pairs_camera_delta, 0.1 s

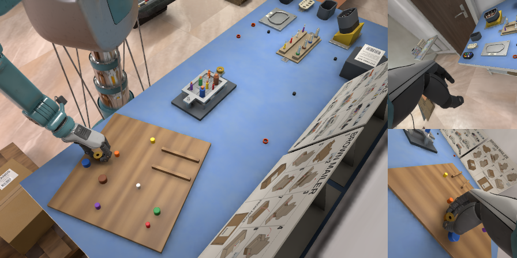R -289 79 1007, 0 63 78, 98 16 -13, 20, tips 15 28 124, 24 63 125, 7 62 125. L 103 -793 1429, 0 63 78, -95 24 -19, 26, tips 15 -18 124, 15 -75 125, 7 -43 74. Base. Camera 858, 0 -63 -78

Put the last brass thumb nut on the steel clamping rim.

R: rotation rx=-0.2 ry=+0.0 rz=+0.1 grip=-15 thumb thumb_x=+1 thumb_y=+8 thumb_z=-2 index index_x=-1 index_y=-5 index_z=-1 middle middle_x=+0 middle_y=-4 middle_z=-1 | L: position x=+0 y=+0 z=+0 rotation rx=-0.1 ry=+0.0 rz=+0.0 | base forward=+0 left=+0 turn_left=+0.0
